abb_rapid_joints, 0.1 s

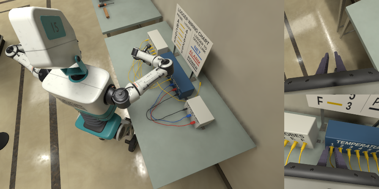R joints 91 35 -107 100 -133 96 119, 572 -292 63, 46 -55 -69, -76 -64 0, 24. L joints 120 80 -106 130 -94 93 74, 391 360 161, 28 13 -95, 42 -91 0, 24. Torso joints 357. Base. Camera -204 -493 973, 42 22 -88, 35 -93 -7
T_ROB_R: MoveAbsJ [90.8,34.8,-107.2,100.0,-133.0,95.6,119.4], vmax, fine, tool0;
T_ROB_R: g_MoveTo 23.9;
T_ROB_L: MoveAbsJ [120.3,80.0,-105.5,130.5,-94.1,92.8,73.7], vmax, fine, tool0;
T_ROB_L: g_MoveTo 23.8;
Set_torso [356.9];
Set_base [0.0,0.0,0.0];

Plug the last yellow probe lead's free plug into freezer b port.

T_ROB_R: MoveAbsJ [91.3,34.5,-106.8,101.0,-132.4,97.0,119.8], vmax, fine, tool0;
T_ROB_L: MoveAbsJ [120.3,80.1,-105.5,130.5,-94.1,92.8,73.6], vmax, fine, tool0;
Set_base [0.1,-0.1,0.0];
